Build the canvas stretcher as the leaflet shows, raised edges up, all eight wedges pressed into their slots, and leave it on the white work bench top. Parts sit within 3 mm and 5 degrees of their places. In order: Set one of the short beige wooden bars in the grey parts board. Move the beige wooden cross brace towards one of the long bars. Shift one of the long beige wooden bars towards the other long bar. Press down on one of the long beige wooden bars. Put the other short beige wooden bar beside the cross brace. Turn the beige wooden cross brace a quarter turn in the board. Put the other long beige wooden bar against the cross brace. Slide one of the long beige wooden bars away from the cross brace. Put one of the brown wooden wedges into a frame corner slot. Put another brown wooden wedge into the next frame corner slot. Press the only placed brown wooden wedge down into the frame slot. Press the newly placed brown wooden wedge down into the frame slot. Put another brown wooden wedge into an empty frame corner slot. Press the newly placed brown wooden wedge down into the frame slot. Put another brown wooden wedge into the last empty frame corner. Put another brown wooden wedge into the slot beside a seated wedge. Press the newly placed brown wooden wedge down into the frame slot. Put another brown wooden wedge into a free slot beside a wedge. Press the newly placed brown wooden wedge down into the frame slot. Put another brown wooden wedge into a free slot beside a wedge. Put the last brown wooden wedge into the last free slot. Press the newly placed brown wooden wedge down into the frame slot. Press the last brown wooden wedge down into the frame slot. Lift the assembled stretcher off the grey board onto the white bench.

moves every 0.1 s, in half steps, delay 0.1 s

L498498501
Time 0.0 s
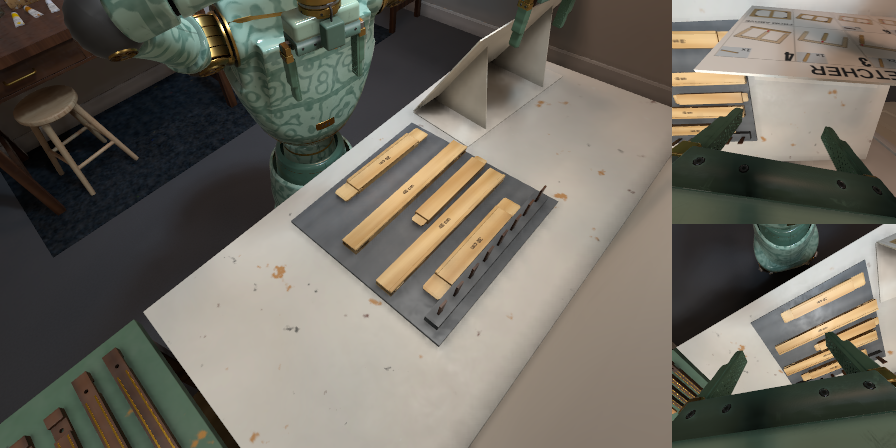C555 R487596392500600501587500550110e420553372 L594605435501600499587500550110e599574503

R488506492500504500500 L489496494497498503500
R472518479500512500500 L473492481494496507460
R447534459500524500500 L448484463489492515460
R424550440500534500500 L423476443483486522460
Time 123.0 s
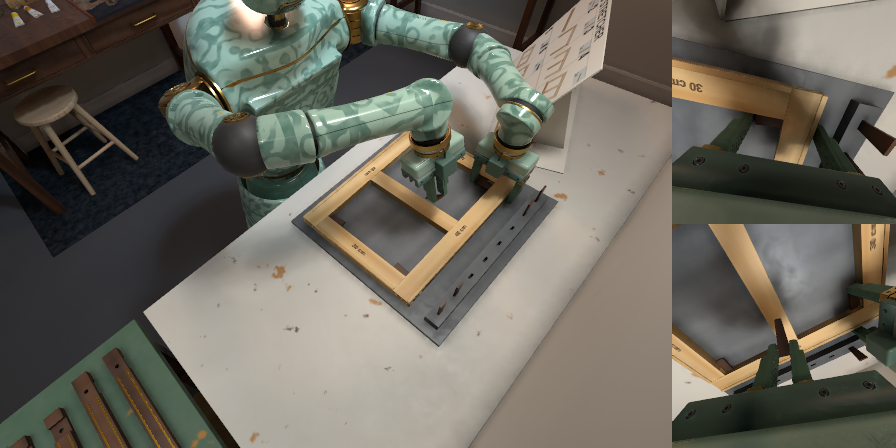C555 R539646367521597493582486555017e458591351 L576666384501600499570499429083e568620456

R497498500 L491456508499504499500
L480468520497512497500
L457478542493524496500e525508554
R500500508501500501500 L439484563490536493460
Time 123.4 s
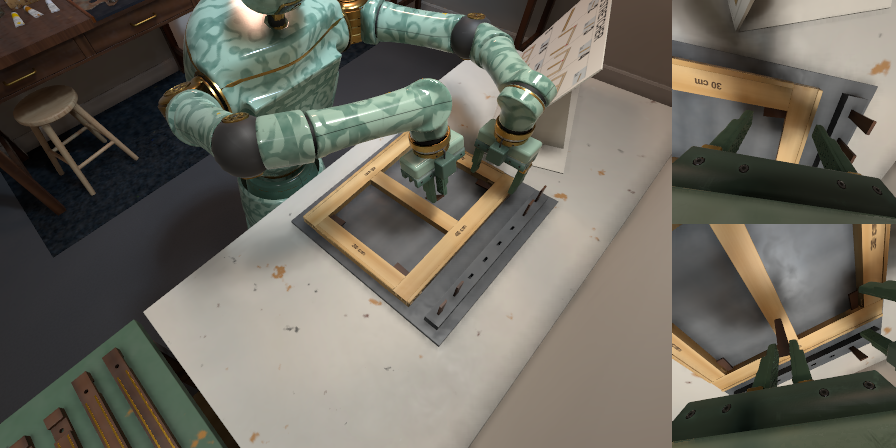C555 R539646366521597493582486555017e458591350 L574658386502600498568497426083e569616458

R500504528508502506500 L426492579490544490460
R502510554518504513500 L419498583490548490460
R505518588529508521500 L416500585492550489460
R506524615538510530500 L417498587493550487465
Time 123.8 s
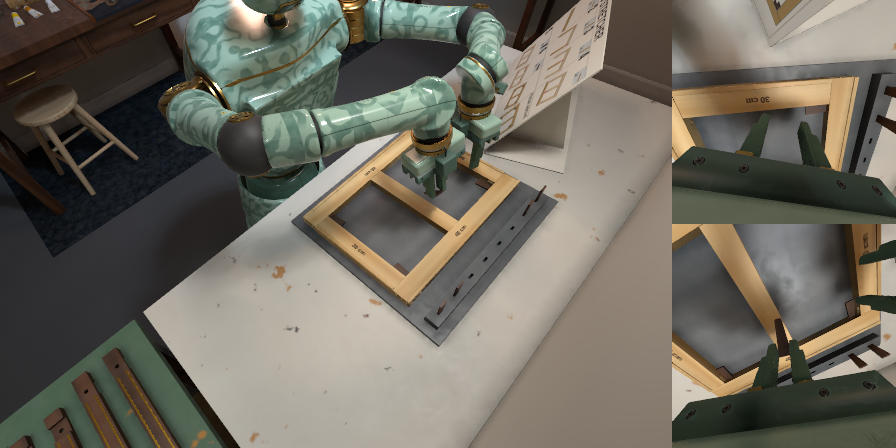C555 R539647372517599499584486553017e461592352 L560656401508599489543487411035e575619474

R506526626541510536500 L417498587493550487500
R504526627541510536500 L417500584494548486500
R506528620538510533500 L424506577494544486500
R505530602532508527500 L439510560496534487500
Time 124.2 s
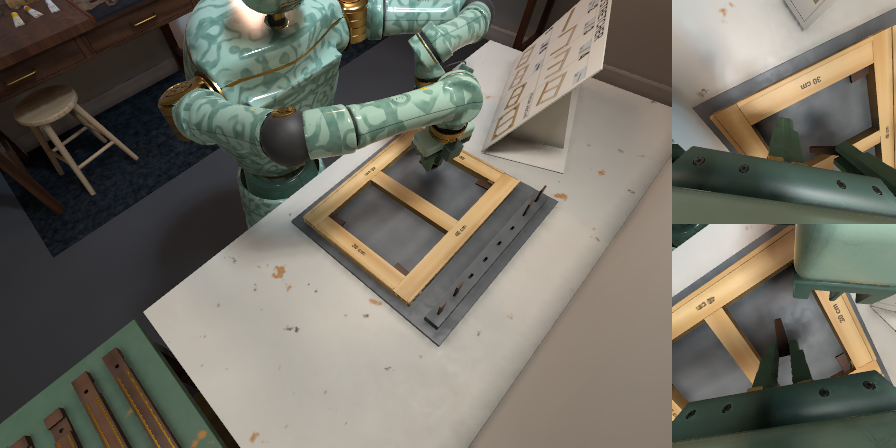C555 R541653396494596526590493543017e475599363 L544656419513597479508478403000e577619487

R504538569524504519500 L461516538499522493500
R501542535513502510500 L481516515501510499500
R500536511 L493510504501504501500
R500524503
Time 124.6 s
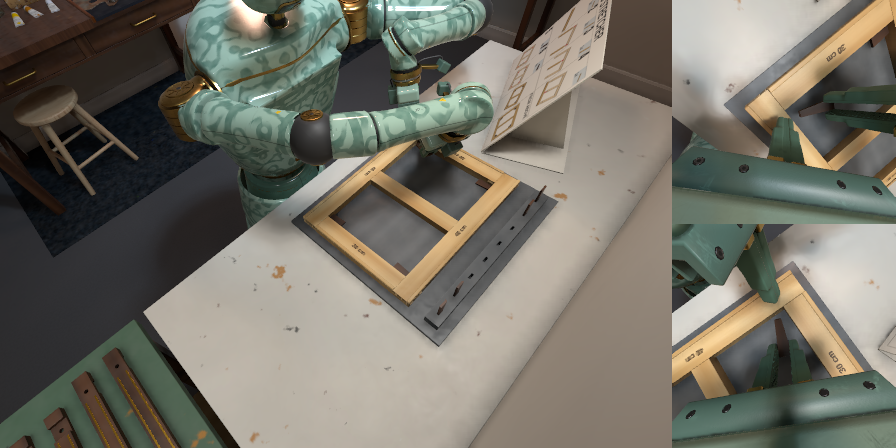C555 R542660411482588543592500539017e482609372 L535659427516595475490476403000e577620490

hold
R499502499
hold
hold
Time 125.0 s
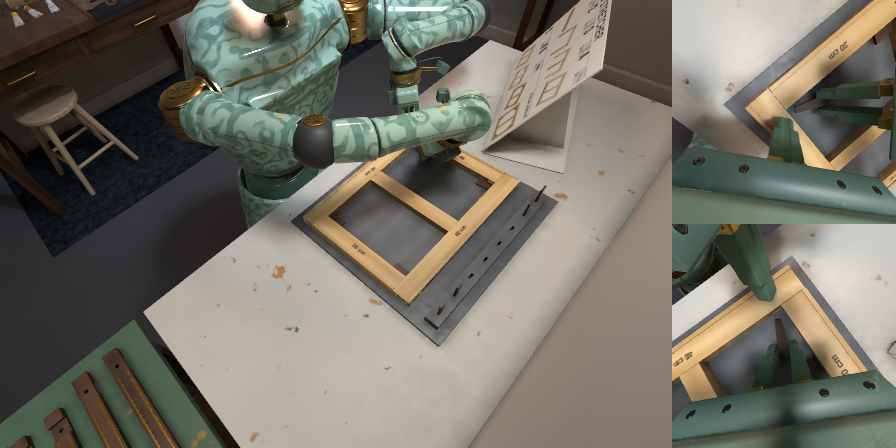C555 R542664412482588543592500539017e482611372 L535659427515596475489476403000e577621491

hold
hold
R500506503500502500500 L499510504504500504500
R499512504500504500500 L499520507507500507500
R499512504500504500500 L499520507506500506500
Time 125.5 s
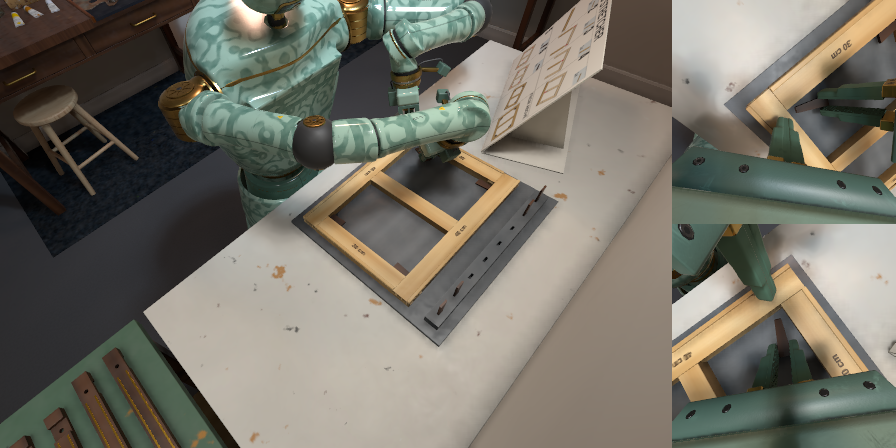C555 R542664412482588543592500538017e482611372 L535660428513596476490478403000e577621491

R497506503 L499512504
R497502506 L499506501
R496500507
R497496506
